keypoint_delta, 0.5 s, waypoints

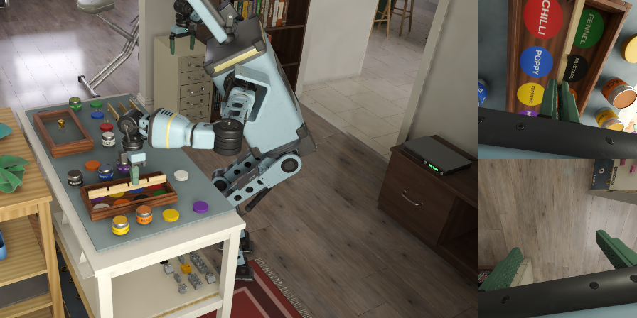R -194 891 2370, 0 100 1, -71 1 -70, 110. L -258 994 1389, 5 99 -13, 47 -14 -87, 5. Base. Camera 1072, 5 53 84, 100 -9 0

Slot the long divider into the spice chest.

R500500500499500500500501500 L500506503496501504501500496 B499500500
